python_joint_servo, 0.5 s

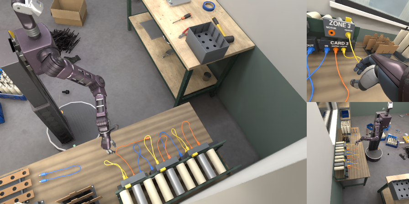R joints 37 1 105 103 151 49 -152, 181 -578 871, 32 -29 -90, -67 -74 0, 21, tips 12 22 104, 20 56 105, 5 56 106, -8 34 56, -18 33 50. Torso joints 779. Base. Camera 95 -1006 2232, 30 39 -87, 86 -50 8
arm.servo_j([0.653, 0.013, 1.825, 1.795, 2.638, 0.847, -2.648])
arm.gripper.move(0.021)
arm.move_thumb(0.012, 0.022, 0.104)
arm.move_index(0.020, 0.056, 0.105)
arm.move_middle(0.005, 0.056, 0.106)
arm.move_ring(-0.008, 0.034, 0.056)
arm.move_little(-0.018, 0.033, 0.050)
torso.move(0.779)
base.move(0.000, 0.000, 0.000)

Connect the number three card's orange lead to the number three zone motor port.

arm.servo_j([0.595, -0.084, 1.621, 1.646, 2.713, 0.783, -2.706])
arm.move_thumb(0.012, 0.023, 0.105)
arm.move_middle(0.004, 0.056, 0.105)
arm.move_ring(-0.009, 0.034, 0.055)
arm.move_little(-0.017, 0.033, 0.050)
